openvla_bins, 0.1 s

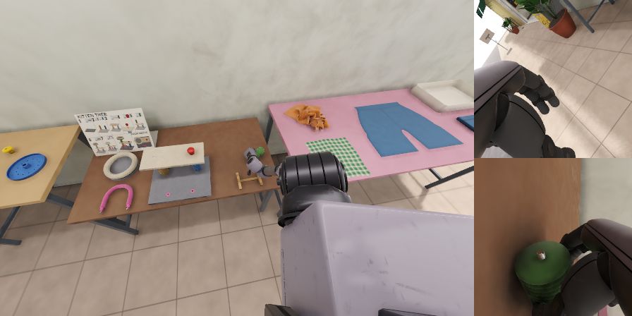R 122 -14 1130, 52 0 85, -68 -61 41, 49, tips 15 15 124, 23 79 125, 5 79 125, -11 40 61, -27 38 55. L -349 758 361, -17 69 71, 98 20 4, 54, tips 16 -12 124, 24 -81 126, 5 -81 125, -11 -40 66, -27 -37 59. Base. Head -84 56. Camera 1641, 0 -56 -83

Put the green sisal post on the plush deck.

128 123 122 128 128 128 92 128 128 128 128 128 128 128 128 128 128 128 128 128 128 128 128 128 128 128 128 128 144 128 128 128 128 128 128 128 128 128 128 128 128 128 128 128 128 128 128 128 128
